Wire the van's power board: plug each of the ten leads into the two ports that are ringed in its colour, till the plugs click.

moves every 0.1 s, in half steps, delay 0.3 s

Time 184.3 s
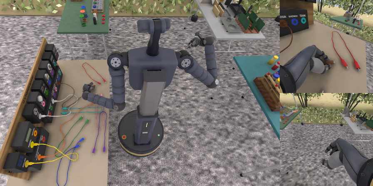C555 R618733543449585514526500596013t515527624i516567626m506543574r490540566l478539560e649739448 L406814480539570559583500445002t517466624i519442626m506457569r490460562l479460556e476763405

L500502498e499496494
L500498498m500500497l500499498e495492486
L500490500m500499498r499499498e492490480
L500478502t501483494i503518493m500499498e490486475
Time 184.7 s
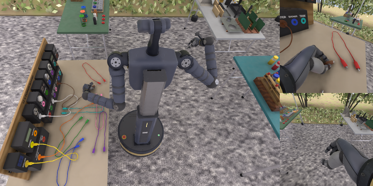C555 R618733543449585514526500596013t515527624i516567626m506543574r490540566l478539560e649739448 L406814481539570559583501445002t516466624i516442626m506456566r490459558l479460553e476763405

L495450503500496500500t501489497i502512496r500499499l500499499e482472457
L494424507498490500500t501491497i502510497r500498499e483464451
L491408512497478497500t501490497e489462452
L487406520495466495500e498472467
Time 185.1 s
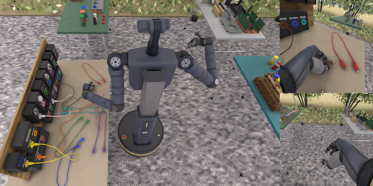C555 R618733543449585514526500596013t515527624i516567626m506543574r490540566l478539560e649739448 L406811481539571559583500445003t516466624i516442626m506455563r490459556l478459552e474761401

L481410526497458493500t501489497i501511496e506494493
L476416531497454493500t502487496i502513495e506514518
L467430535496452491500t502485496i502515495e495532540
L458442539496450491500t503483494i503516494e478542557
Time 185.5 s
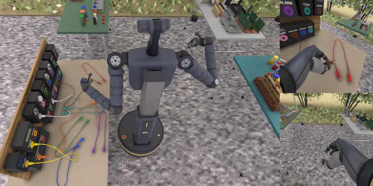C555 R618733543449585514526500596013t515527624i516567626m506543574r490540566l478539560e649739448 L403794483531572562591497458003t516467624i516441626m506455563r490457556l478458551e472754392

L451454544498448491500t503481493i503518493e461548569
L448460547498448491500t503480493i504520492e445544577
L452460548498448491500i503520492e431538582
L460456548498448491500e422528584
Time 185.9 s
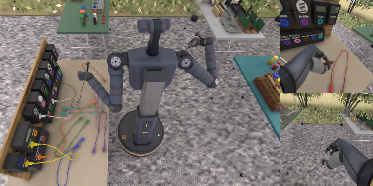C555 R618733543449585514526500596013t515527624i516567626m506543574r490540566l478539560e649739448 L395777492510572569599491495003t516466624i516442626m506455563r490457556l478458551e470759399

L471452544500446492500e423520591
L478448540500446492500
L481452535502446492500e469522632
L484458533502446490500
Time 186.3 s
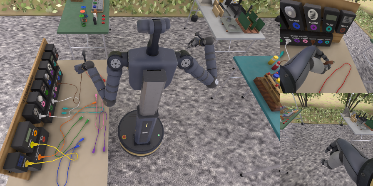C555 R618733543449585514526500596013t515527624i516567626m506543574r490540566l478539560e649739448 L385768502488573568593484533002t516466624i516442626m506455563r490457556l478458551e457767416

L480468534502446490500
L471476536504446491500e485490626
L462488538506446493500t502486495i502515495e505484633
L457496543506446493500t502491497i502510497e519474636
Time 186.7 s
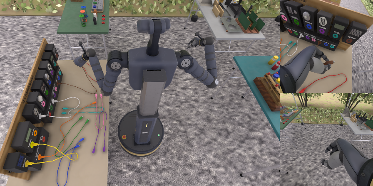C555 R618733543449585514526500596013t515527624i516567626m506543574r490540566l478539560e649739448 L380758509467573560572478566002t516466624i516442626m506455563r490457556l478458551e448771442

L454502545506448493500t502490497i502511497e508464621
L451504544507448496500t502488496i502513495
L445512540507446496500t501489497i501512496e492450595
L441516540509448496500t501490498i501510497e490442594
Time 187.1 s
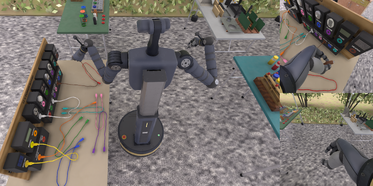C555 R618733543449585514526500596013t515527624i516567626m506543574r490540566l478539560e649739448 L371756517450573547539471587003t517466624i516441626m506455563r490457556l478458551e447767469

L440524537509450498500t501489497i502511497e487434589
L434526534508452500500t501487496i502513496e472428574
L434528527506462499500t501485495i502515494
L434526517504476499500t502484494i503517493
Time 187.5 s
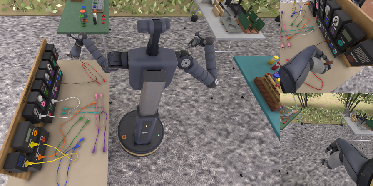C555 R618733543449585514526500596013t515527624i516567626m506543574r490540566l478539560e649739448 L358759525438573529503465594003t517466625i516441626m506455563r490457556l478458551e445757491

L443520507502488499500t502482494i503519493
L454510502t502480493i504520492
L473504500
L488500499t502483494i503518493
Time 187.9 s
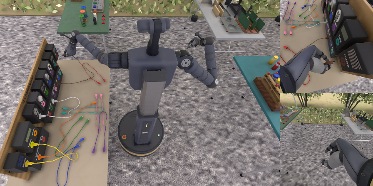C555 R618733543449585514526500596013t515527624i516567626m506543574r490540566l478539560e649739448 L344765529433572515480462590003t517466625i516442626m506455563r490457556l478458551e437742502

Lt501489497i499512496
L498500500t502491497i498510496
Li500510497
Lt503490497
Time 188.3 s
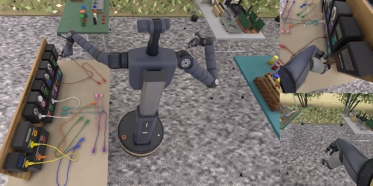C555 R618733543449585514526500596013t515527624i516567626m506543574r490540566l478539560e649739448 L339765530433572515479462590002t516466624i518442626m506455563r490457556l478458551e431738503

hold
hold
hold
hold
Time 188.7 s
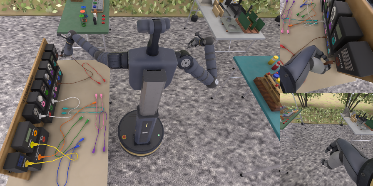C555 R618733543449585514526500596013t515527624i516567626m506543574r490540566l478539560e649739448 L339766530433572515479461590003t517466624i516441626m506455563r490457556l478458551e431738502

L495502497501510506500
L489504493499518512500t500490497
L487504493500514510500
L486502497
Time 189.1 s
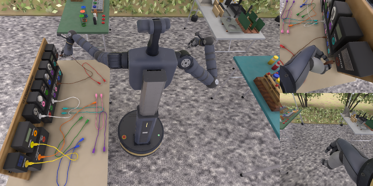C555 R618733543449585514526500596013t515527624i516567626m506543574r490540566l478539560e649739448 L339765530432572516480461590003t518466625i516441626m506455563r490457556l478458551e431738502

L486500499500498500500
L487500501499496498500
hold
Lt502489497i502513496
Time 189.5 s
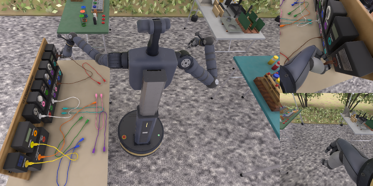C555 R618733543449585514526500596013t515527624i516567626m506543574r490540566l478539560e649739448 L336766529430568521489461591003t517466624i516441626m506455563r490457556l478458551e432742499

Lt502487496i503515495
Lt502485495i503517494
Lt503481493i504520492
Lt503476491i504525489
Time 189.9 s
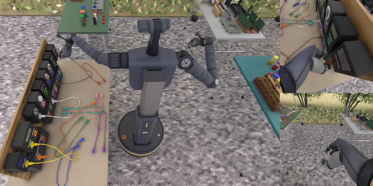C555 R618733543449585514526500596013t515527624i516567626m506543574r490540566l478539560e649739448 L336766529430569520487461591003t516466624i516441626m506455563r490457556l478458551e430740500

L494500501502498500500t503476490i504526488
L489500502502496500500
L487498503
L485498503500498500500
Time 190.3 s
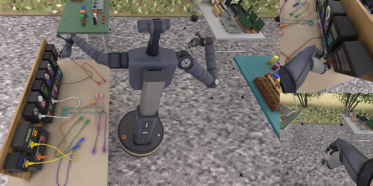C555 R618733543449585514526500596013t515527624i516567626m506543574r490540566l478539560e649739448 L336766529430569519487461591002t516465624i518442626m506455563r490457556l478458551e430740500

L481498502
L477498503500500500500
L476498505
L472498504
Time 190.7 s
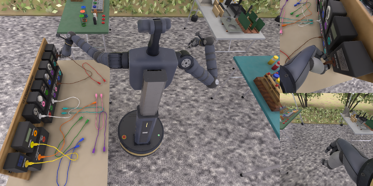C555 R619733543449585514526500596013t515527624i516567626m506543574r490540566l478539560e649739448 L335766529430569518485461591001t515465624i516441626m506455563r490457556l478458551e429738501

L470498503t502478491
L470500503
hold
hold
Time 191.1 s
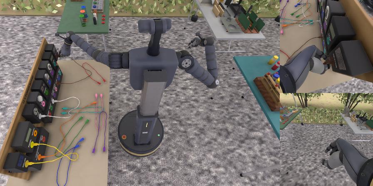C555 R619733543449585514526500596013t515527624i516567626m506543574r490540566l478539560e649739448 L334765530431570518484462591001t515463623i515440626m506455563r490457556l478458551e427736501

hold
L471502501t504478491i506531486
L467502500t504477491i506532486
hold
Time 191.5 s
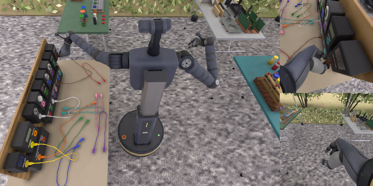C555 R619733543449585514526500596013t515527624i516567626m506543574r490540566l478539560e649739448 L333765530431571518484462591000t514462623i515439627m506455563r490457556l478458551e426735501

L472500504t505478491
hold
hold
hold
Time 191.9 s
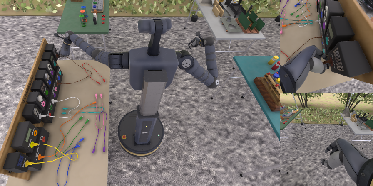C555 R619733543449585514526500596013t515527624i516567626m506543574r490540566l478539560e649739448 L332765529431571518484462591000t513461623i515438627m506455563r490457556l478458551e426734501

L484500500
L492502498500502502500t504484493i505526490
L497502497500500500500t501494498i501509498
L499500498t499500500i500499500
L500498498t499500499i499497500
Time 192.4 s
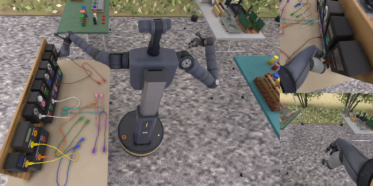C555 R619733543449585514526500596013t515527624i516567626m506543574r490540566l478539560e649739448 L333765529431570518484462591000t513460623i515437627m506455563r490457556l478458551e426735501

L500500498t499501499i499496500
Lt499502499i499495499
Lt501509500i500494499m500501505r500502504l501502502
Lt502511501i500498499m500501504r500501504l500501503
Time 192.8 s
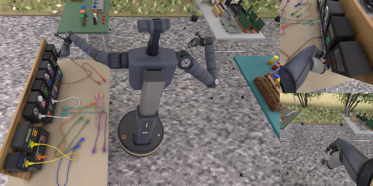C555 R618733544449585514526500596013t515527624i516567626m506543574r490540566l478539560e649739448 L333765529431570517484461591003t513464624i515436627m506455563r490457556l478458551e427736501

L502498500t502508501m500501508r500502507l501502506
L508494500t501502501i500502500r500500504l500501503
L517486496t501499501m500499504l501502503
L539470491498506500500m500500502r500500502l500501503
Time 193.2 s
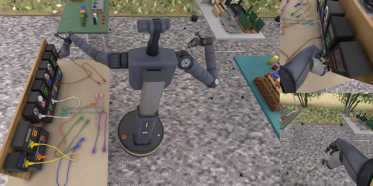C555 R618733543449585514526500596013t515527624i516567626m506543574r490540566l478539560e649739448 L333765529431570518484462591013t513471623i515431626m506456566r490458558l478459553e427736501

L559456485498516500500m500500502
L570452482496530501500m500500502r500500502
L571454478496542501500m500500502r500500502
L565462476493550503500
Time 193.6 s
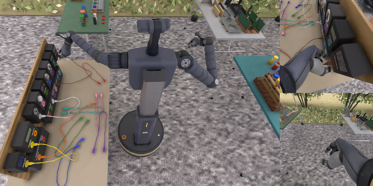C555 R618733543449585514526500596013t515527624i516567626m506543574r490540566l478539560e649739448 L337762528432571518485462591014t515473625i515432626m506456571r490459563l479461557e431739501

L557470475493554503500r500501501
L551478477493554503500
L546480478495554503500e519542445
L544484480495556505500e512538441
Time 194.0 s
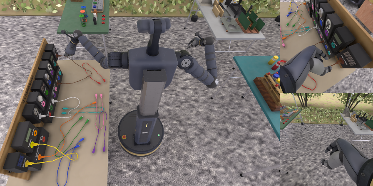C555 R618733543449585514526500596013t515527624i516567626m506543574r490540566l478539560e649739448 L352753525439571535512465593013t515473625i515432626m506457574r490459565l478461559e443752495

L540486479495556505500e509534445
L538490480495556505500e507528446
L536492480497554505500e502524447
L531494481497554505500e500520447
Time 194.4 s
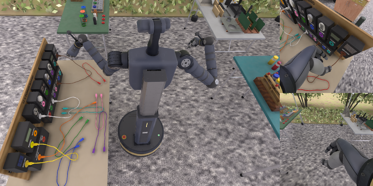C555 R618733543449585514526500596013t515527624i516567626m506543574r490540566l478539560e649739448 L363748521455571554549469582013t515473625i515432626m506457574r490460566l478461559e448761484

L529496482497556505500e496516450
L526496484499556506500e493512451
L524498485499554506500e490510455
L519498488499548506500e489506460
